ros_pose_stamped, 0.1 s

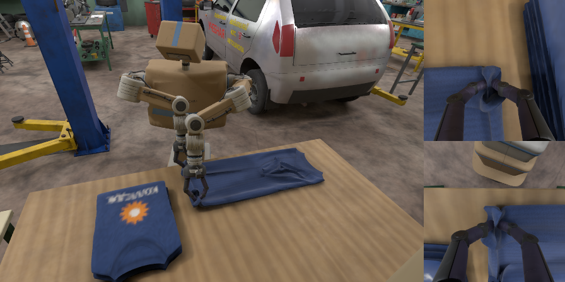R 342 7 821, 5 2 -100, -27 96 0, 1, tips 0 -6 143, 0 11 143. L 540 68 821, 44 2 -90, 26 -96 11, 3, tips 0 2 144, 0 -18 144. Base. Camera 1175 123 1574, -81 1 -59, 0 100 2
right_pose: {position: {x: 0.3419, y: 0.0074, z: 0.8210}, orientation: {x: -0.135, y: 0.991, z: 0.005, w: 0.026}}
right_gripper: {position: 0.0011}
right_thumb: {thumb_x: 0.0000, thumb_y: -0.0063, thumb_z: 0.1431}
right_index: {index_x: 0.0000, index_y: 0.0115, index_z: 0.1435}
left_pose: {position: {x: 0.5399, y: 0.0680, z: 0.8210}, orientation: {x: 0.964, y: 0.143, z: 0.222, w: 0.024}}
left_gripper: {position: 0.0030}
left_thumb: {thumb_x: 0.0000, thumb_y: 0.0019, thumb_z: 0.1436}
left_index: {index_x: 0.0000, index_y: -0.0177, index_z: 0.1439}
base: {forward: 0.0000, left: 0.0000, turn_left: 0.000}

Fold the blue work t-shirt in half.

right_pose: {position: {x: 0.3430, y: 0.0020, z: 0.8377}, orientation: {x: -0.135, y: 0.991, z: 0.004, w: 0.025}}
right_gripper: {position: 0.0000}
right_thumb: {thumb_x: 0.0000, thumb_y: 0.0156, thumb_z: 0.1300}
right_index: {index_x: 0.0000, index_y: -0.0216, index_z: 0.1230}
left_pose: {position: {x: 0.5417, y: 0.0630, z: 0.8376}, orientation: {x: 0.961, y: 0.150, z: 0.226, w: 0.058}}
left_gripper: {position: 0.0000}
left_thumb: {thumb_x: 0.0000, thumb_y: -0.0208, thumb_z: 0.1289}
left_index: {index_x: 0.0000, index_y: 0.0172, index_z: 0.1248}
base: {forward: 0.0001, left: -0.0002, turn_left: 0.000}
